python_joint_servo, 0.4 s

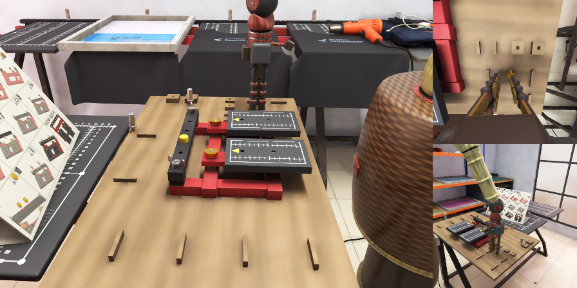R joints 30 16 42 96 0 25 -41, 458 -243 54, 0 0 -100, 20 -98 0, 24. Torso joints 261. Camera 370 729 461, 18 -85 -50, -98 -21 -1
arm.servo_j([0.517, 0.280, 0.737, 1.680, -0.006, 0.444, -0.716])
arm.gripper.move(0.024)
torso.move(0.261)

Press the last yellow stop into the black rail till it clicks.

arm.servo_j([0.514, 0.287, 0.736, 1.674, -0.005, 0.445, -0.715])
arm.gripper.move(0.025)
